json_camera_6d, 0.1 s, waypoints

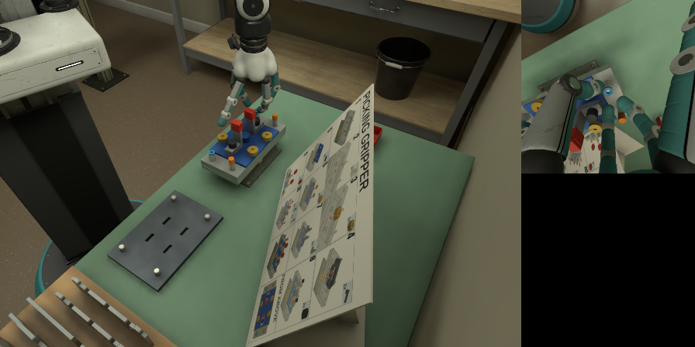R -12 -174 888, 2 68 73, 93 26 -26, 25, tips 0 -21 147, 112 -36 130, 12 16 147, -12 16 147, -113 -37 129. Base. Camera 636, -2 -68 -73
{"arm": {"position": [-0.012, -0.174, 0.888], "rotation": [0.370, -0.684, 0.629, 0.929, 0.259, -0.265], "gripper": 0.025, "thumb": [0.000, -0.021, 0.147], "index": [0.112, -0.036, 0.130], "middle": [0.012, 0.016, 0.147], "ring": [-0.012, 0.016, 0.147], "little": [-0.113, -0.037, 0.129]}, "base": [0.000, 0.000, 0.000]}

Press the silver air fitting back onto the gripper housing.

{"arm": {"position": [-0.015, -0.190, 0.870], "rotation": [0.375, -0.681, 0.629, 0.927, 0.262, -0.269], "gripper": 0.025, "thumb": [0.000, -0.021, 0.146], "index": [0.113, -0.036, 0.129], "middle": [0.012, 0.016, 0.147], "ring": [-0.012, 0.017, 0.147], "little": [-0.113, -0.037, 0.129]}, "base": [0.000, 0.000, 0.000]}
